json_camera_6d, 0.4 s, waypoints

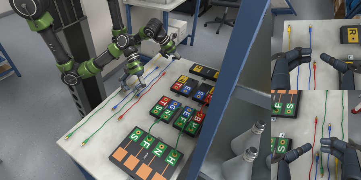R -23 7 870, -18 94 28, -89 -28 37, 20, tips 0 -19 129, 12 18 130, -12 18 131. L 207 -188 1055, 31 38 87, 74 48 -47, 20, tips 0 19 129, 12 -17 130, -12 -18 130. Base. Camera 689, -7 -73 -69
{"right": {"position": [-0.023, 0.007, 0.870], "rotation": [-0.425, 0.186, -0.886, -0.887, -0.280, 0.366], "gripper": 0.020, "thumb": [0.000, -0.019, 0.129], "index": [0.012, 0.018, 0.130], "middle": [-0.012, 0.018, 0.131]}, "left": {"position": [0.207, -0.188, 1.055], "rotation": [0.595, -0.793, 0.134, 0.743, 0.479, -0.467], "gripper": 0.020, "thumb": [0.000, 0.019, 0.129], "index": [0.012, -0.017, 0.130], "middle": [-0.012, -0.018, 0.130]}, "base": [0.000, 0.000, 0.000]}

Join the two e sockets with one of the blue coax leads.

{"right": {"position": [0.015, 0.007, 0.933], "rotation": [0.077, 0.047, -0.996, -0.963, -0.257, -0.087], "gripper": 0.019, "thumb": [0.000, -0.019, 0.129], "index": [0.012, 0.017, 0.130], "middle": [-0.012, 0.017, 0.131]}, "left": {"position": [0.256, -0.223, 1.153], "rotation": [0.691, -0.658, -0.300, 0.548, 0.747, -0.376], "gripper": 0.020, "thumb": [0.000, 0.019, 0.129], "index": [0.012, -0.017, 0.130], "middle": [-0.012, -0.018, 0.130]}, "base": [0.000, 0.000, 0.000]}
